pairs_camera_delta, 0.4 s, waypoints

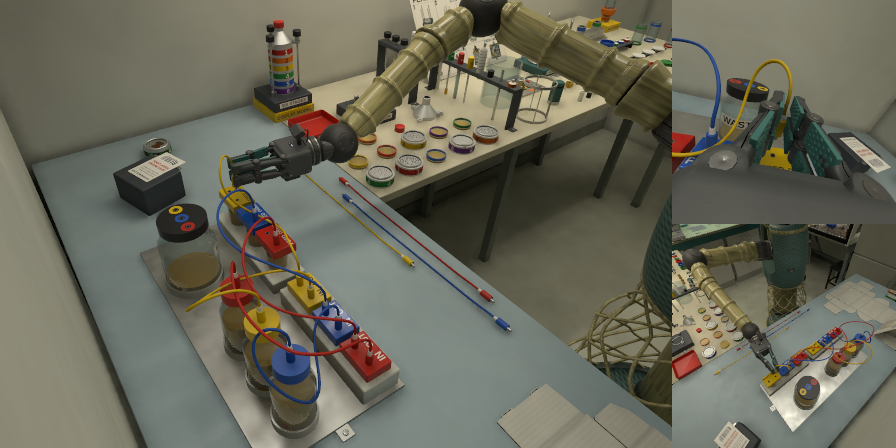R -197 -108 1021, -88 30 -37, -47 -56 68, 11. Camera 737, 1 -78 -63

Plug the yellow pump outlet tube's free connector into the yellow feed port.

position x=-1 y=+11 z=+15 rotation rx=-0.2 ry=-0.7 rz=+0.0 grip=-11
